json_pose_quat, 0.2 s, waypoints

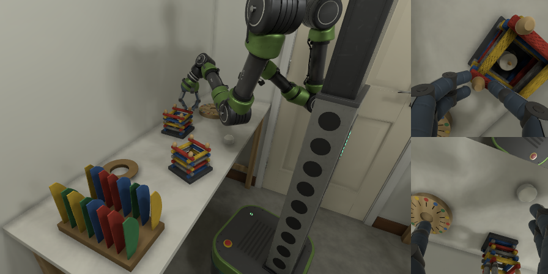R 335 -125 972, 24 1 -97, -57 81 -13, 126, tips 0 -76 145, 12 74 146, -12 75 146. L 534 33 914, 0 -1 -100, 72 70 0, 21, tips 0 20 146, 12 -19 146, -12 -19 147. Base. Camera -204 877 1381, 52 -70 -50, -78 -62 5
{"right": {"position": [0.335, -0.125, 0.972], "rotation": [0.119, -0.308, 0.943, -0.031], "gripper": 0.126, "thumb": [0.000, -0.076, 0.145], "index": [0.012, 0.074, 0.146], "middle": [-0.012, 0.075, 0.146]}, "left": {"position": [0.534, 0.033, 0.914], "rotation": [0.003, 0.389, 0.921, -0.001], "gripper": 0.021, "thumb": [0.000, 0.020, 0.146], "index": [0.012, -0.019, 0.146], "middle": [-0.012, -0.019, 0.147]}, "base": [0.000, 0.000, 0.000]}

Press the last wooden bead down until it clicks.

{"right": {"position": [0.335, -0.126, 0.972], "rotation": [0.121, -0.305, 0.944, -0.034], "gripper": 0.125, "thumb": [0.000, -0.075, 0.145], "middle": [-0.012, 0.074, 0.146]}, "left": {"position": [0.531, 0.031, 0.931], "rotation": [0.000, 0.392, 0.920, 0.001], "thumb": [0.000, 0.019, 0.146], "index": [0.012, -0.018, 0.146], "middle": [-0.012, -0.018, 0.147]}}
